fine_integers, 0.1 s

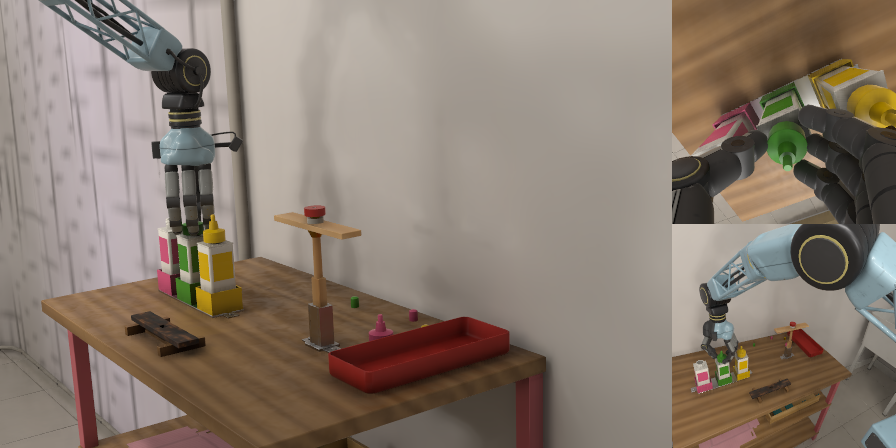R 693 513 159, 0 0 -100, -35 -94 0, 34, tips 0 -27 175, 30 22 177, 0 31 179, -30 22 177. Camera 165 -1229 516, 42 88 -21, 90 -44 -5
69272,51305,15855,30881,-5569,47,3444,0,-2715,17536,3034,2186,17663,0,3059,17894,-3034,2166,17680

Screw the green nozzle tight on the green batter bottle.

69286,51332,15823,30634,-6777,44,1913,0,-1891,17256,3034,2018,17683,0,1759,17594,-3034,2006,17647
